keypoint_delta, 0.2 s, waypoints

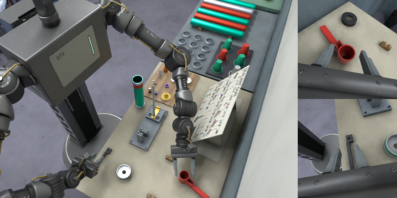R -266 1055 418, 35 64 68, 89 0 -45, 31. L 132 1047 341, 3 62 -79, -100 0 -4, 63. Base. Camera 1109, -2 82 58, 100 2 0

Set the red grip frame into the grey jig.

R500500500 L500508496500501500500500500 B500500500
